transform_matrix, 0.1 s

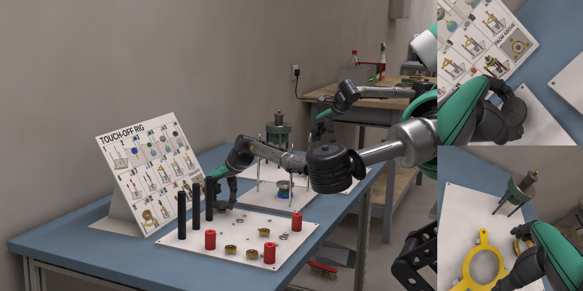R 487 -262 137, 0 0 -100, 83 -56 0, 96, tips 15 -12 123, 21 106 124, 4 106 125, -13 107 122, -28 104 102. L 643 211 30, 0 0 -100, -99 16 0, 49, tips 15 -14 124, 24 -78 125, 6 -79 125, -10 -41 58, -21 -40 53. Base. Camera -87 1592 587, 46 -86 -24, -88 -47 1
right matrix: 0.555 0.832 -0.003 0.487 0.832 -0.555 -0.005 -0.262 -0.006 0.000 -1.000 0.137; gripper: 0.096; thumb: 0.015 -0.012 0.123; index: 0.021 0.106 0.124; middle: 0.004 0.106 0.125; ring: -0.013 0.107 0.122; little: -0.028 0.104 0.102
left matrix: -0.164 -0.986 0.001 0.643 -0.986 0.164 0.003 0.211 -0.003 -0.001 -1.000 0.030; gripper: 0.049; thumb: 0.015 -0.014 0.124; index: 0.024 -0.078 0.125; middle: 0.006 -0.079 0.125; ring: -0.010 -0.041 0.058; little: -0.021 -0.040 0.053
base: 0.000 0.000 0.000

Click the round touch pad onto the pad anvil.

right matrix: 0.555 0.832 -0.002 0.487 0.832 -0.555 -0.005 -0.263 -0.005 0.001 -1.000 0.137
left matrix: -0.165 -0.986 0.003 0.642 -0.986 0.165 0.003 0.209 -0.003 -0.002 -1.000 0.074; gripper: 0.034; thumb: 0.017 -0.035 0.121; index: 0.023 -0.067 0.124; middle: 0.006 -0.068 0.122; ring: -0.010 -0.042 0.056; little: -0.021 -0.041 0.052
